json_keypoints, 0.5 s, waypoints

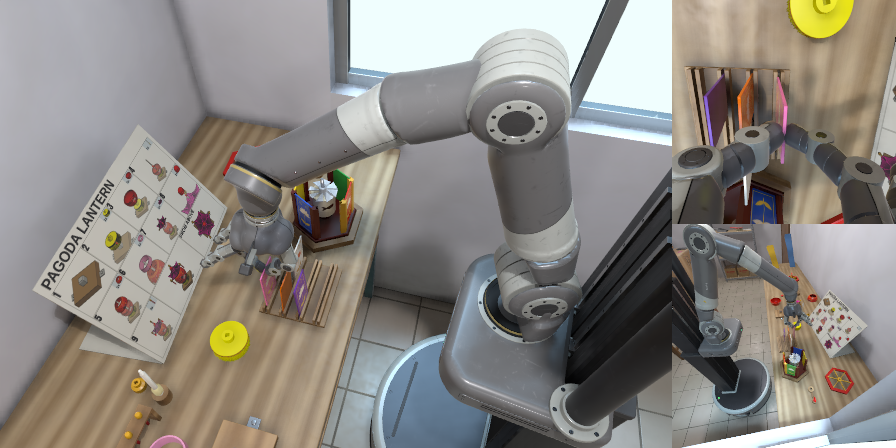R 541 87 144, 11 1 -99, 99 12 11, 0, tips 0 -12 175, 30 113 166, 0 9 177, -30 112 167. Base. Camera 190 511 970, 25 -55 -79, -92 -38 -2
{"arm": {"points": [527.8, 85.6, 262.8, 530.8, 85.8, 142.4, 550.5, 88.2, 144.6], "thumb": [0.0, -11.7, 174.8], "index": [30.3, 113.4, 166.2], "middle": [0.0, 8.7, 177.3], "ring": [-30.3, 112.5, 166.9]}, "base": [0.0, 0.0, 0.000]}

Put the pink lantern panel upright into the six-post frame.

{"arm": {"points": [528.5, 83.8, 360.5, 530.7, 84.1, 240.1, 550.4, 86.8, 242.1], "thumb": [0.0, 0.5, 169.0], "index": [30.3, 104.0, 172.6], "middle": [0.0, -11.5, 167.0], "ring": [-30.3, 101.4, 173.1]}}
